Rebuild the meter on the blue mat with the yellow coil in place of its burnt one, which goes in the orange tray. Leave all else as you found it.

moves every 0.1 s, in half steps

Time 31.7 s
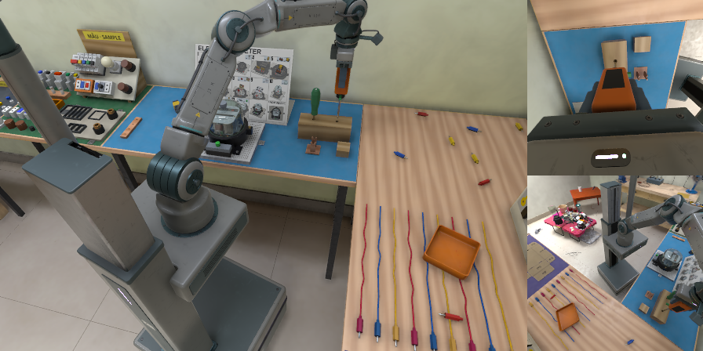C546 R553651492500600501478501403042e472590456

hold
R500510500
R498522499
R498528499
R498526499
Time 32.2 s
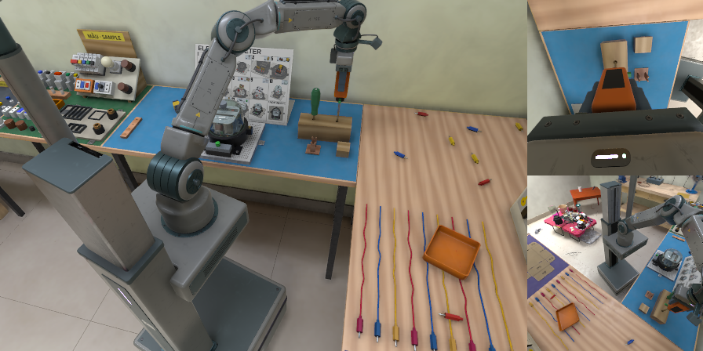C546 R553655492500600501478501403042e472591456

R500530500
R500538500
R499546502e497514515
R498550499
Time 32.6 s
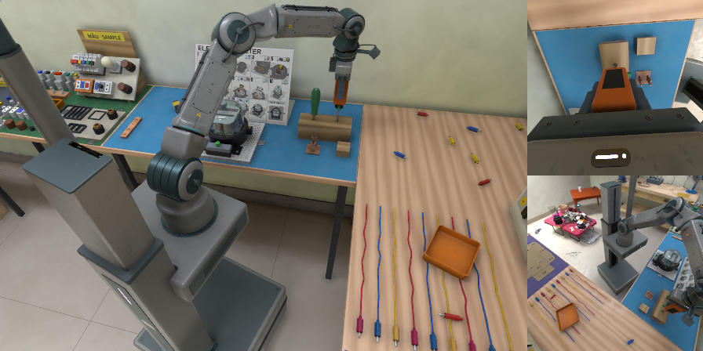C546 R553663492500600501478501403042e472593458

R500544500
R500532500
R500516500
hold
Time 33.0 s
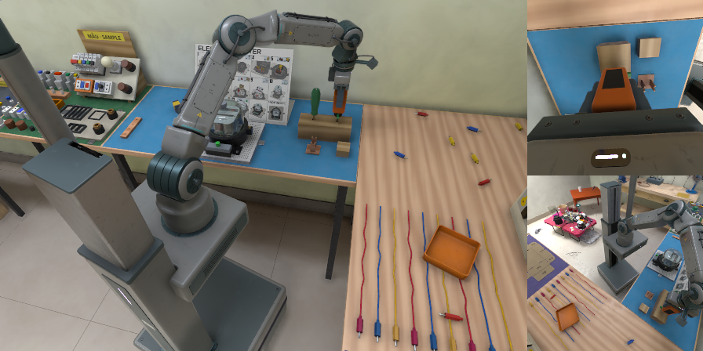C546 R553670492500600500478500403042e472595460

hold
R500502500500500500523
hold
hold
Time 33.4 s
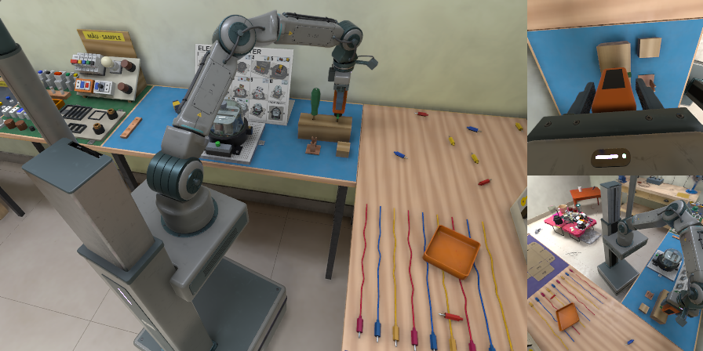C546 R553671492500600501478501403065e472595460

hold
R500490500
R501470498
R501450498
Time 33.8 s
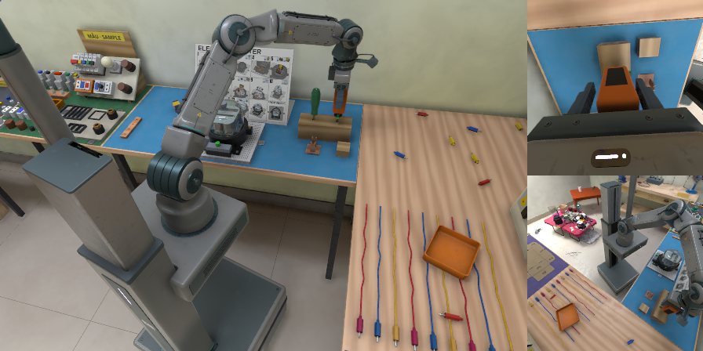C546 R553668492500600501478501403065e472594459

R498434499
R498430499
R500426500
R490436501500496500500
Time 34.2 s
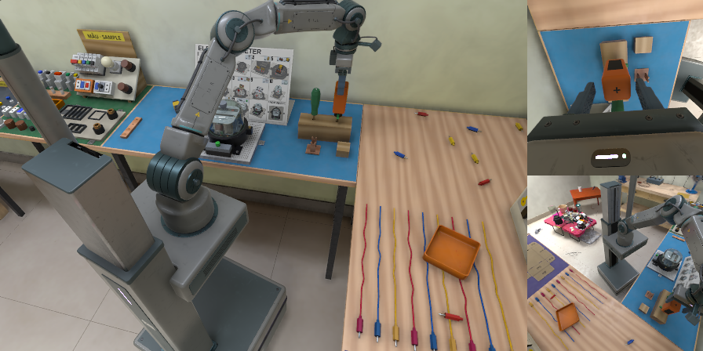C546 R553654492500600501478501403065e472590456

R471450500500486500500
R438470499499472502485
R402492502499456502500e419448484
R377508504499444502500
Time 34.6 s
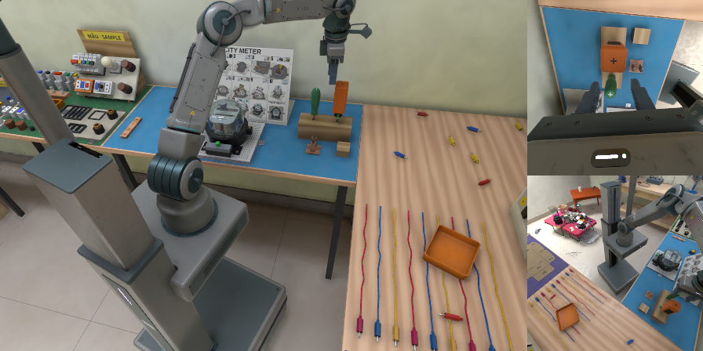C546 R541647492499600500496500400050e462582453

R365514503498440499500
R365516501500438500500
R365516501500438500500
R364516502499438502500
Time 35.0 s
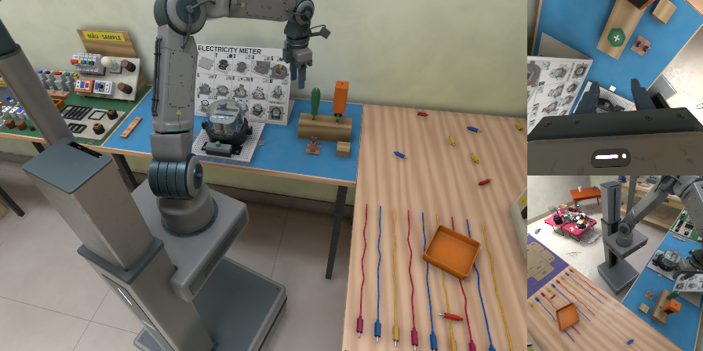C546 R513650493500600500540500408050e444569442

R364518502499438502500
R364518502499438502500
R365516501500438500500
R365516503500440500500
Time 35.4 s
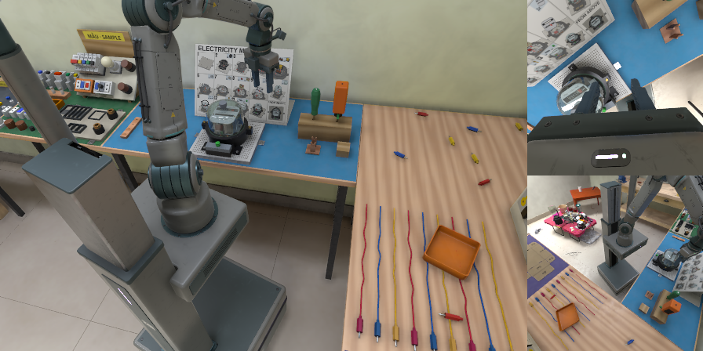C546 R484654494500600500576500435050e435562429

R365516503500440500500
R372518503499442502500
R386516501499448502500
R415520501500462500500
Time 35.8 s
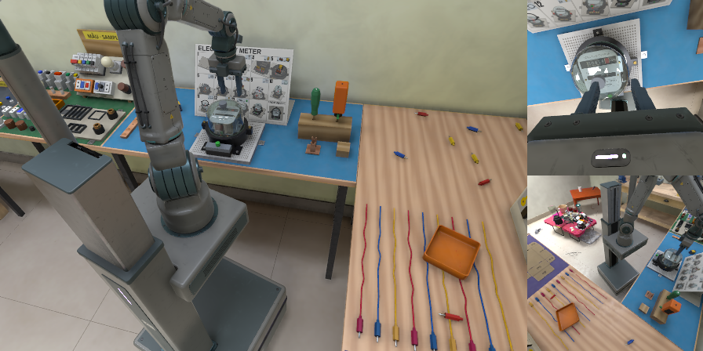C546 R458658494500600500596500471050e430559420

R451526501500478500500e483502503
R483524500
R497512501
hold
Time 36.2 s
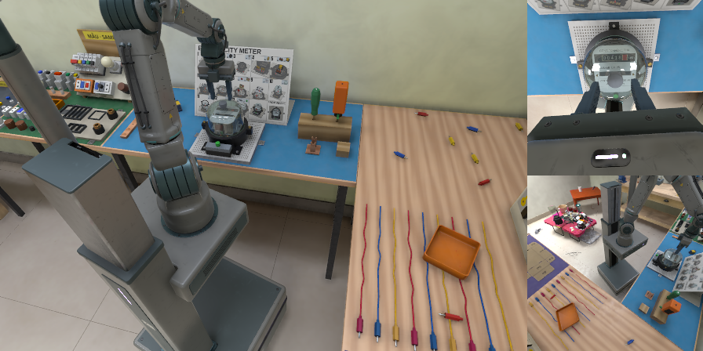C546 R451662494500600500598500481050e428560421

hold
R500500500
R500508500
R500522500
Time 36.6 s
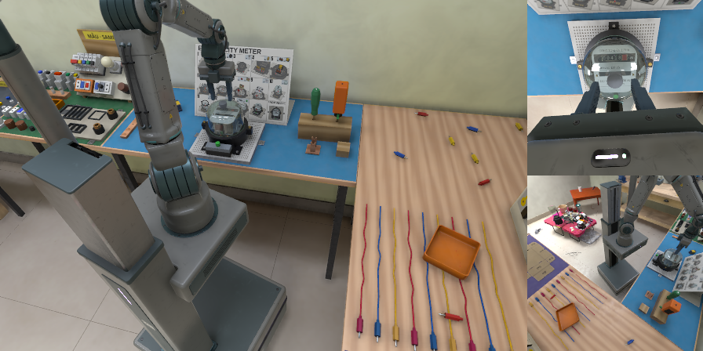C546 R451663494500600500598500481050e428560421

R500530500
R500530500
R500522500
R500514500
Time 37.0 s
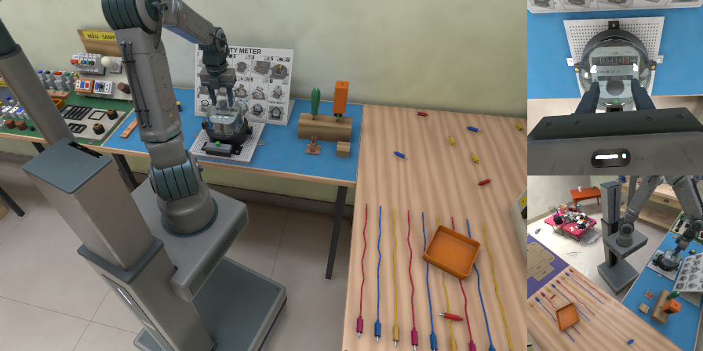C546 R451668494500600500598500481050e427561425

R500506500
hold
hold
R500500500500500500469
hold
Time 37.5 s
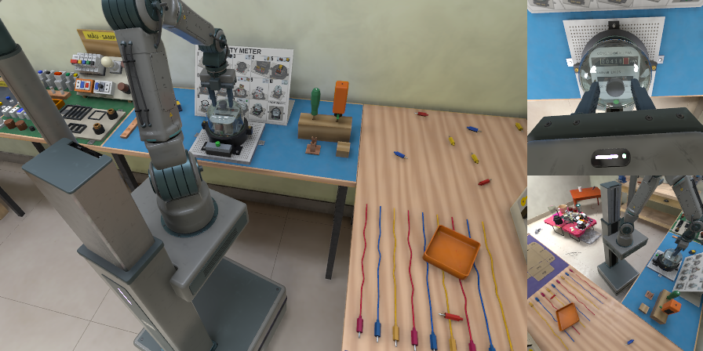C546 R451669494500600500598500481037e427561425

hold
hold
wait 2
R501490498500500500490
R501480498
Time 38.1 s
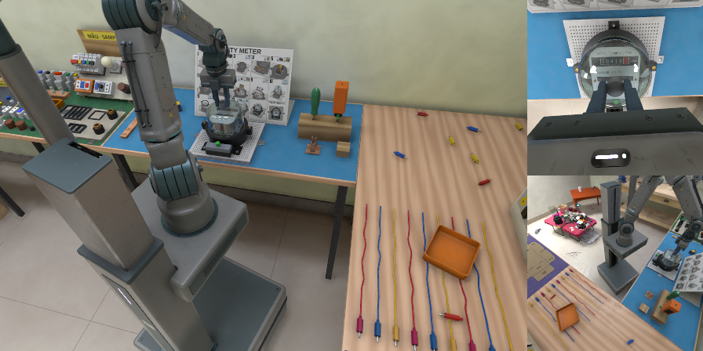C546 R451669494500600499598500481027e427561425

R502462501
R500448500
R500432500
R500426500
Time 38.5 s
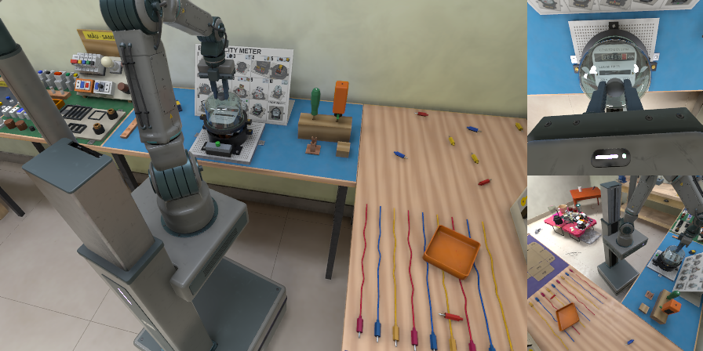C546 R451659494500600500598500481027e429559419

R497426501
R490434501
R467452502
R443472503
